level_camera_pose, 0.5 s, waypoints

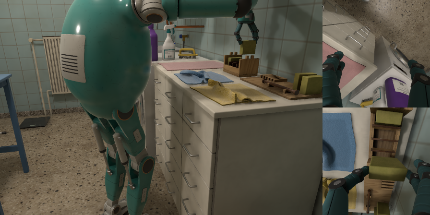R 423 92 1258, 1 100 0, 93 -1 36, 77, tips 0 -21 145, 12 81 143, -12 64 146. L -171 102 1601, 9 99 11, -77 0 64, 126, tips 0 75 145, 12 -74 147, -12 -74 147. Base. Camera 1133, 0 34 94, 100 1 0
R606523564501600500593499536077t500500500i500500500m500500500 L457526650509599511423500564126t500500500i500500500m500500500 B500500500

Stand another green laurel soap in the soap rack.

R606527564501600501593499537062t500510497m500486502
